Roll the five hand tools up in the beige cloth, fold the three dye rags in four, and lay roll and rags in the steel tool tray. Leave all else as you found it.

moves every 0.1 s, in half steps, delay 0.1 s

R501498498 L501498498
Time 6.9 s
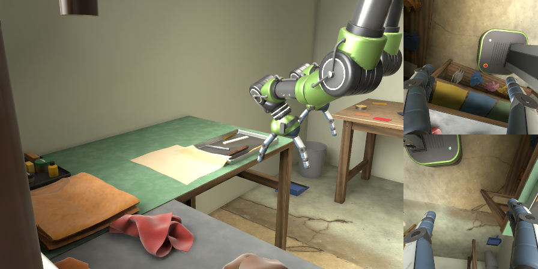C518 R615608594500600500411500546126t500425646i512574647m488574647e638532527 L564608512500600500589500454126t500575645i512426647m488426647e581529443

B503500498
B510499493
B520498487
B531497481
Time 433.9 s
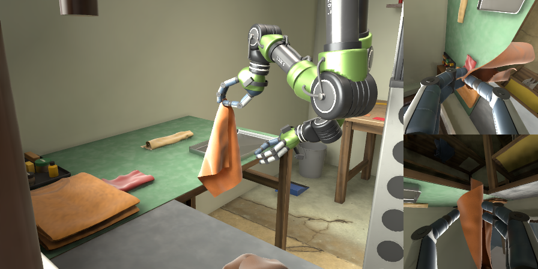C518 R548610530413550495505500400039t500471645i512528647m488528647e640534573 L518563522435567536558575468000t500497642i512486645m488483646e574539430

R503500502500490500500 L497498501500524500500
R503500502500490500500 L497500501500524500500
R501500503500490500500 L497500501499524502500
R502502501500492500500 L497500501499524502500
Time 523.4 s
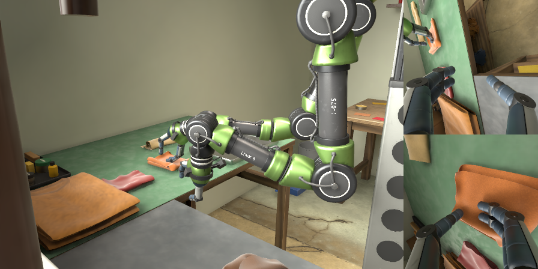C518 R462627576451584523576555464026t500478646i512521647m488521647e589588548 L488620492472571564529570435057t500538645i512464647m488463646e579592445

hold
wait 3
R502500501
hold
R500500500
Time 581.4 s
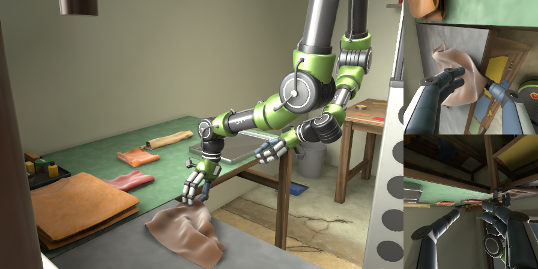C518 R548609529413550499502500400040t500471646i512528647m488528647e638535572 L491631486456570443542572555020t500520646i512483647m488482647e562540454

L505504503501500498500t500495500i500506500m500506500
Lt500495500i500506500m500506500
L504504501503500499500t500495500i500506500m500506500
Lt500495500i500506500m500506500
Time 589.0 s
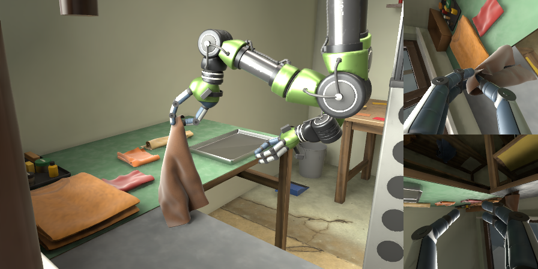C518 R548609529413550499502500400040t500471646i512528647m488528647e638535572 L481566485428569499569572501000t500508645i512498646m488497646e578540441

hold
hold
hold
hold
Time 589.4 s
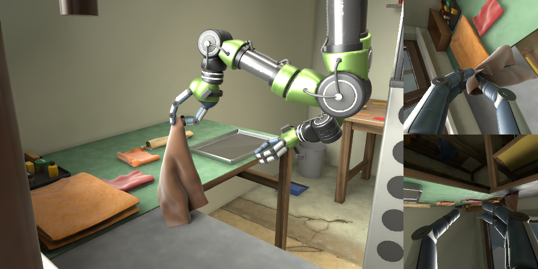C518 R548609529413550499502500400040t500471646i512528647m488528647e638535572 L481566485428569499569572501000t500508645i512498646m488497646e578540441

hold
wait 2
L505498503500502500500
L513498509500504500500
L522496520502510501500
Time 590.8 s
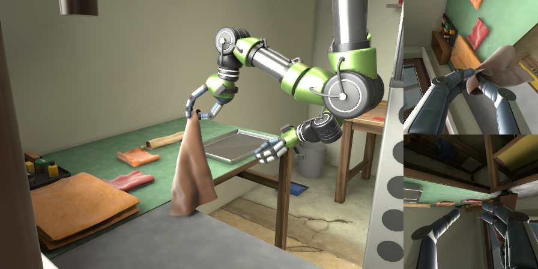C518 R548609529413550499502500400040t500471646i512528647m488528647e638535572 L493565497427568512567574489000t500508645i512498645m488497646e581539435

L545494543502516501500
L548494543502514501500
L548496543502512501500
L548496543500512500500
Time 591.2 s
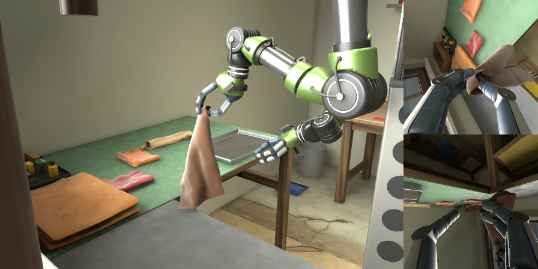C518 R548609529413550499502500400040t500471646i512528647m488528647e638535572 L500564504428567519565574483000t500508645i512498645m488497646e580538432

L547498542500510500500
L547496542501510498500
L547498542501510498500
L547496542501512498500
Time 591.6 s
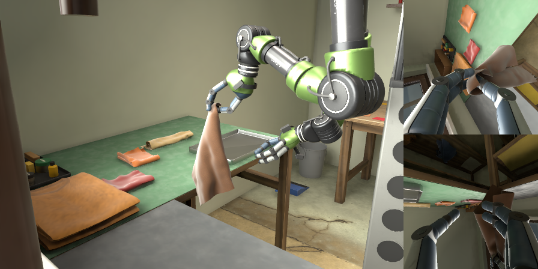C518 R548609529413550499501500400040t500471646i512528647m488528647e638535572 L508563511429567523563574479000t500508645i512498645m488497646e577538431

L543498539500510500500
L535498531500508500500
L526498523500506500500
hold
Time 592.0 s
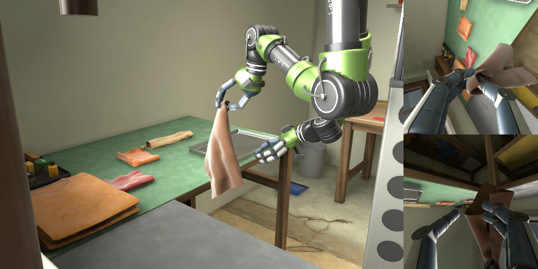C518 R548609529413550499501500400040t500471646i512528647m488528647e638535572 L515563518431567527562574476000t500508645i512498645m488497646e574539431

hold
hold
hold
hold
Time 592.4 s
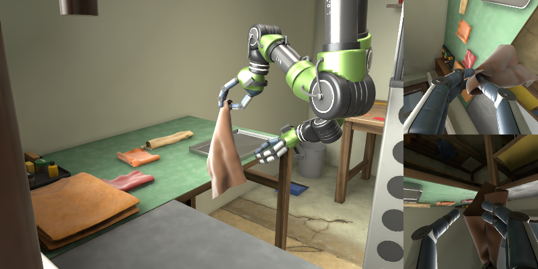C518 R548609529413550499501500400040t500471646i512528647m488528647e638535572 L517563520431567528562574475000t500508645i512498645m488497646e573539432

hold
hold
hold
hold
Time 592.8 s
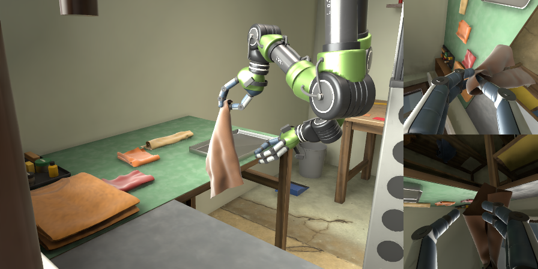C518 R548609529413550499501500400040t500471646i512528647m488528647e638535572 L517563520431567528562574475000t500508645i512498645m488497646e573539432

hold
hold
hold
hold
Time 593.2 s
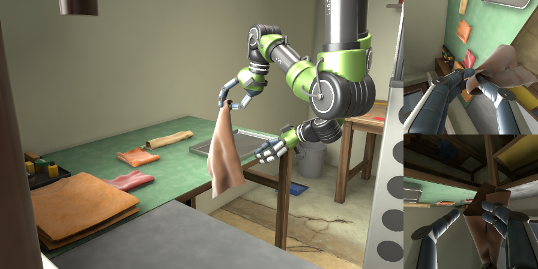C518 R548609529413550499502500400040t500471646i512528647m488528647e638535572 L517563520431567528562574475000t500508645i512498645m488497646e573539432

hold
hold
hold
hold
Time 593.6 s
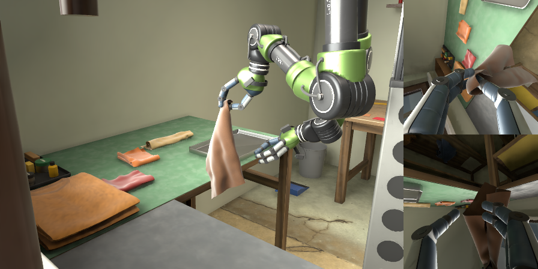C518 R548609529413550499502500400040t500471646i512528647m488528647e638535572 L517563520431567528562574475000t500508645i512498645m488497646e573539432

hold
hold
hold
hold
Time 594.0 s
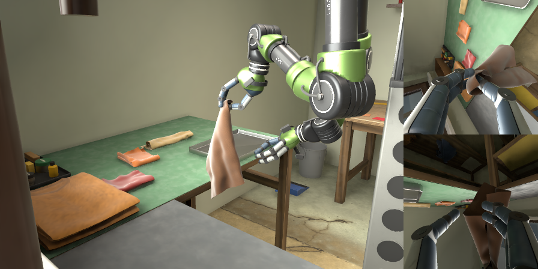C518 R548609529413550499502500400040t500471646i512528647m488528647e638535572 L517563520431567528562574475000t500508645i512498645m488497646e573539432

hold
hold
hold
hold
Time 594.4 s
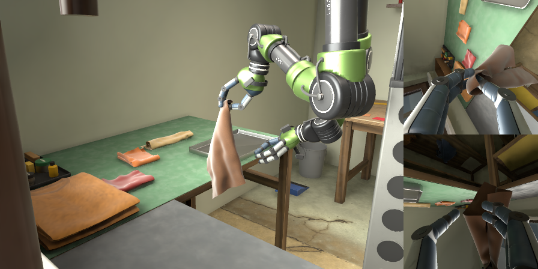C518 R548609529413550499502500400040t500471646i512528647m488528647e638535572 L517563520431567528562574475000t500508645i512498645m488497646e573539432

hold
hold
hold
hold
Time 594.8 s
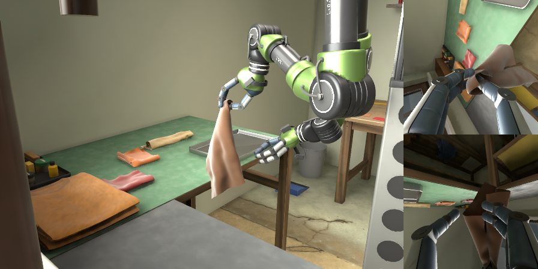C518 R548609529413550499502500400040t500471646i512528647m488528647e638535572 L517563520431567528562574475000t500508645i512498645m488497646e573539432

L501500498501498498500
L501500498503496495500
L501498498510492490500
L501498498513488485500
L501498498515484481500
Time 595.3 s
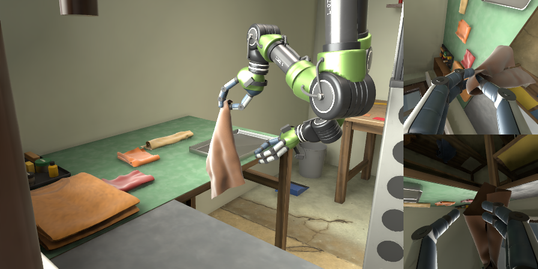C518 R548609529413550499502500400040t500471646i512528647m488528647e638535572 L517563520432568528564573477000t500508645i512498645m488497646e573539432

L500498500518484481500
L500498500519482479500
L498500499519482479500
L499500497518482478500
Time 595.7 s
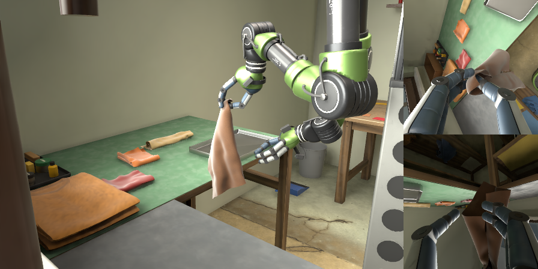C518 R548609529413550499502500400040t500471646i512528647m488528647e638535572 L517563520438573529574567490000t500508645i512498645m488497646e575539432

L501500498518484478500t500482491
L501498498518484478500
L500500500519484479500
L498500499519482479500
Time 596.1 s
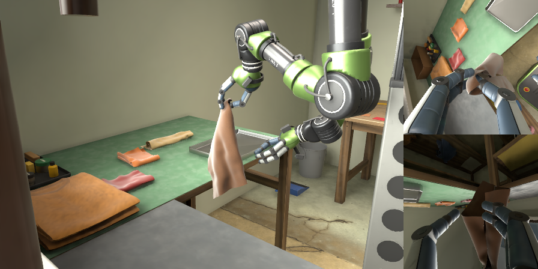C518 R548609529413550499502500400040t500471646i512528647m488528647e638535572 L517563520444577531582557504000t500508645i512498646m488497646e576539433

L498500499519482479500
L499498497518482478500
L501500498518482478500
L499500497518482478500
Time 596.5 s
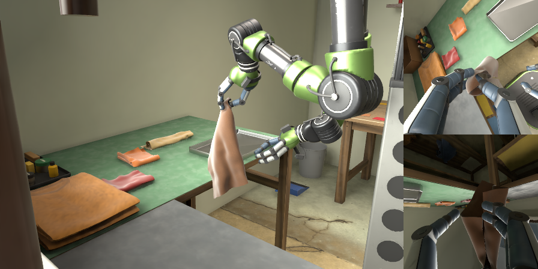C518 R548609529413550499502500400040t500471646i512528647m488528647e638535572 L517563520451580533587546518000t500508645i512498646m488497646e578539433

L499500497519482479500
L499500497516482480500
L501500498514482480500
L501500498509480480500
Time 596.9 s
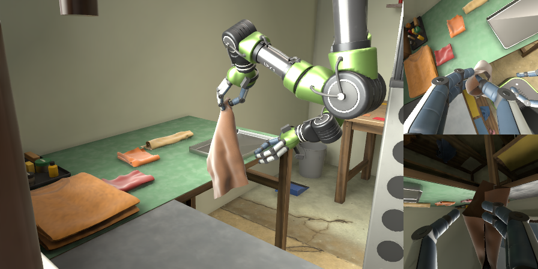C518 R548609529413550499502500400040t500471646i512528647m488528647e638535572 L517563520457583537589532532000t500508645i512498646m488497646e581538434

L503500499502478480500
L500500500498476479500
L500500500495474479500
L500500500495474479500
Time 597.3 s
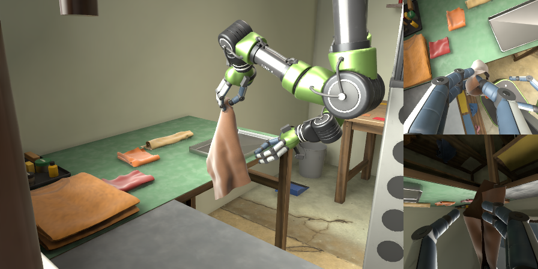C518 R548609529413550499501500400040t500471646i512528647m488528647e638535572 L517564520463586534588521543000t500508645i512498646m488497646e580539435

L503500499495474479500
L503500499495476479500
L501502498495476479500
L501502498496474481500
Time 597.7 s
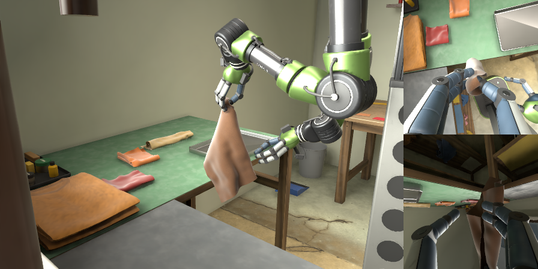C518 R548609529413550499501500400040t500471646i512528647m488528647e638535572 L517564520469591526582512555000t500507644i512498646m488497646e578539438

L501502498496474481500
L501500498495474479500
L501500498495476479500
L500500500495476479500
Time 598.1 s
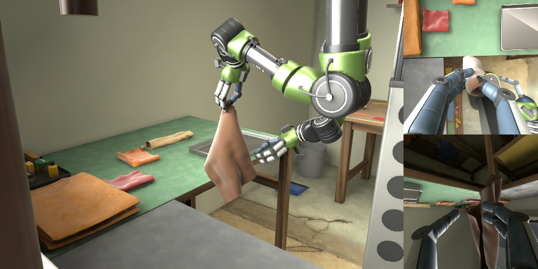C518 R548609529413550499502500400040t500471646i512528647m488528647e638535572 L517565519476595520574505567000t500507644i512498646m488497646e576540440

L501502498495476479500
L501502498496474481500
L501500498495476482500
L501500498497480486500
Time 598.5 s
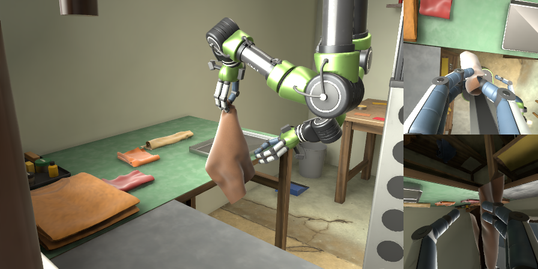C518 R548609529413550499501500400040t500471646i512528647m488528647e638535572 L517565519486598514564499576000t500507644i512497646m488497646e573540443

L501500498498486489500
L501500498
hold
hold
